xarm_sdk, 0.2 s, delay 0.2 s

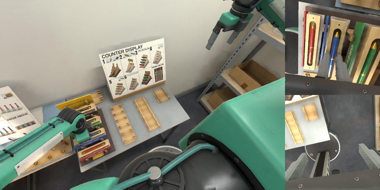R 437 -244 1255, 0 0 -100, 0 -100 0, 110. L 387 422 911, 0 0 -100, 100 5 0, 14. Base. Camera 120 272 1580, 49 -25 -83, -39 -92 5
right.set_servo_cartesian([437.2, -244.0, 1254.5, -180.0, 0.1, 0.0])
right.set_gripper_position(850)
left.set_servo_cartesian([387.1, 421.8, 911.1, -179.9, -0.1, 92.8])
left.set_gripper_position(108)
base.move(0.0, 0.0, 0.0)

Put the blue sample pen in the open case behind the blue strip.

right.set_servo_cartesian([437.0, -244.1, 1254.6, -180.0, 0.1, 0.0])
left.set_servo_cartesian([388.0, 422.6, 922.4, -180.0, -0.1, 92.8])
left.set_gripper_position(107)
base.move(0.1, 0.0, 0.0)
